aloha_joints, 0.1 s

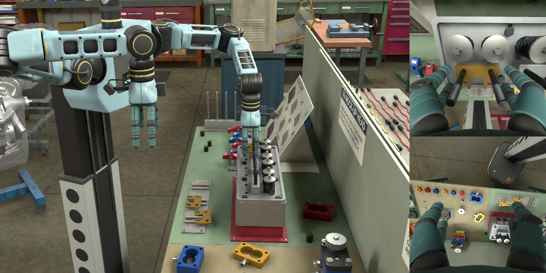R joints 1 111 16 133 -63 87 109, 331 -290 399, 0 0 -100, -44 90 0, 112, tips 19 -66 131, 19 66 131, -19 66 131, -19 -66 131. L joints 83 51 -103 109 -101 74 -10, 432 195 173, 0 0 -100, 34 -94 0, 90, tips 19 53 131, 19 -53 131, -19 -53 131, -19 53 132. Torso joints 846. Base. Camera 896 -1171 831, -39 83 -40, 91 41 -2
[1.449, 0.896, -1.805, 1.908, -1.760, 1.288, -0.177, 0.80, 0.019, 0.053, 0.131, 0.019, -0.053, 0.131, -0.019, -0.053, 0.131, -0.019, 0.053, 0.132, 0.014, 1.941, 0.285, 2.322, -1.101, 1.524, 1.905, 1.00, 0.019, -0.066, 0.131, 0.019, 0.066, 0.131, -0.019, 0.066, 0.131, -0.019, -0.066, 0.131, 0.846, 0.000, 0.000, 0.000]

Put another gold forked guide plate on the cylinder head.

[1.512, 0.923, -1.760, 1.958, -1.696, 1.368, -0.174, 0.80, 0.019, 0.053, 0.131, 0.019, -0.053, 0.131, -0.019, -0.054, 0.131, -0.019, 0.053, 0.131, 0.015, 1.940, 0.284, 2.323, -1.101, 1.525, 1.905, 1.00, 0.019, -0.066, 0.131, 0.019, 0.066, 0.131, -0.019, 0.066, 0.131, -0.019, -0.066, 0.131, 0.846, 0.000, 0.000, 0.000]
